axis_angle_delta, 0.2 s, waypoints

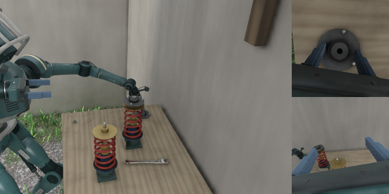R 405 -183 517, 84 54 -7, 55 -83 11, 110. L 597 532 28, 40 12 -91, 28 -96 0, 65. Base. Camera 946 -961 1005, -19 85 -49, 97 25 6

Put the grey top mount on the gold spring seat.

right position: 0.0 0.0 0.0
left position: 0.1 0.0 -0.7; rotation: 0.34 -0.89 0.30 0.1
base: 0.0 0.0 0.0
